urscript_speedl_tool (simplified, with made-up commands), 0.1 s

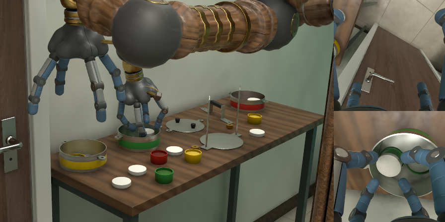R -50 647 1780, 20 97 17, -98 18 9, 63, tips 0 -42 178, 41 1 178, -1 41 178, -44 0 179. L -188 389 1222, 0 100 0, 56 0 -83, 195, tips 0 110 179, 110 0 179, 0 -110 179, -110 0 179. Camera 711, 1 32 95, 100 -4 0

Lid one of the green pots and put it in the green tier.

right: speedl(in_tool([-0.072, -0.066, -0.124, 0.00, 0.00, 0.00]), a=5)
right: rq_move(164)
right: set_thumb([0.000, 0.000, 0.000])
right: set_index([0.000, 0.000, 0.000])
right: set_middle([0.005, 0.011, 0.002])
right: set_ring([0.000, 0.000, 0.000])
left: speedl(in_tool([0.000, 0.000, 0.000, 0.00, 0.00, 0.00]), a=5)
left: rq_move(0)
left: set_thumb([0.000, 0.000, 0.000])
left: set_index([0.000, 0.000, 0.000])
left: set_middle([0.000, 0.000, 0.000])
left: set_ring([0.000, 0.000, 0.000])
